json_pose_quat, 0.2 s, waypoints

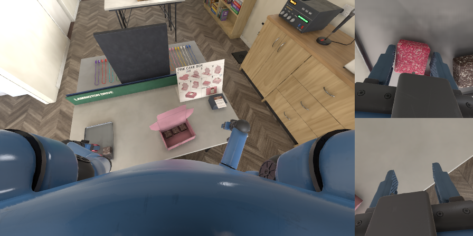R 416 -357 141, 36 -9 -93, -23 -97 0, 61. L 300 627 30, 21 -3 -98, -13 -99 0, 61. Base. Head 0 63. Camera 94 0 919, 45 0 -89, 0 -100 0
{"right": {"position": [0.416, -0.357, 0.141], "rotation": [0.023, 0.975, -0.116, 0.190], "gripper": 0.061}, "left": {"position": [0.300, 0.627, 0.030], "rotation": [0.006, 0.992, -0.067, 0.106], "gripper": 0.061}, "base": [0.000, 0.000, 0.000], "head": [0.000, 1.100]}

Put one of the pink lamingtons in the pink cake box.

{"left": {"position": [0.300, 0.627, 0.028], "rotation": [0.005, 0.992, -0.067, 0.106]}}
